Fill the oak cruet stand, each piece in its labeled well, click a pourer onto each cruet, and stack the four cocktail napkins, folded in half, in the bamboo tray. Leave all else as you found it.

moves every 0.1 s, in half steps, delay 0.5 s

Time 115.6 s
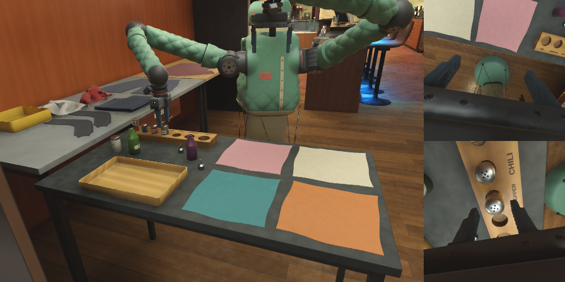C524 R441608553500600500537500593054e399513666 L552531515500600500407500537110e673506540

hold
hold
R492496499
R481496493
R468496487
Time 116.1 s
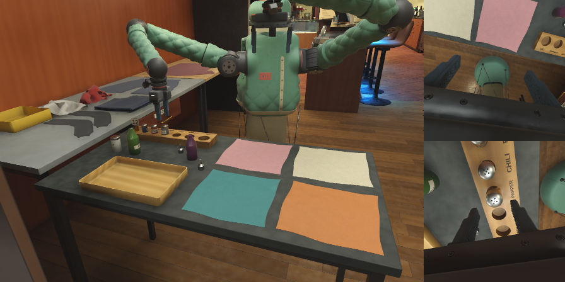C524 R441601553500600500537500593054e400510668 L552531515500600500407500537110e673506540

R456494481
R445494475
R438494472
R436494471
R436492471498500502500
R434492471
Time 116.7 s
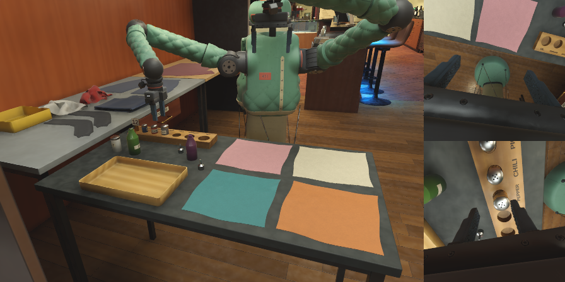C524 R436601551500600500537500593054e399511668 L552531515500600500407500537110e673506540

R432492471
R434492469
R436494471
R434494471
R436494471
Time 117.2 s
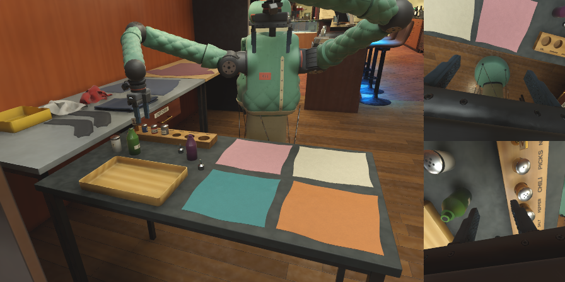C524 R420600544500600500537500593054e398514665 L552531515500600500407500537110e673506540

R441500474
R453514478
R472536487
R488554496
R498560502
